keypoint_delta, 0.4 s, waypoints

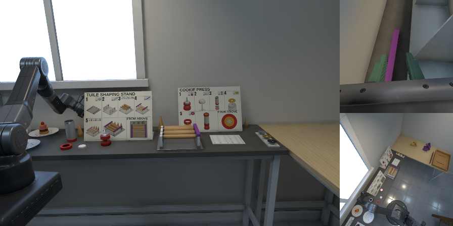R -506 398 1402, 78 61 12, 18 -4 -98, 35. Base. Camera 496, -1 26 97, 100 2 0

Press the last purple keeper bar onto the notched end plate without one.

R565546538511499472491503470
